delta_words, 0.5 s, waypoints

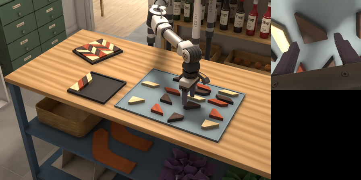R 219 951 1315, 0 100 0, -56 0 -83, 64. Base. Camera 1009, -1 56 83, 100 2 0

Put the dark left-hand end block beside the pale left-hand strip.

R right 1 down 24 away 1 tipaway 0 B500500500
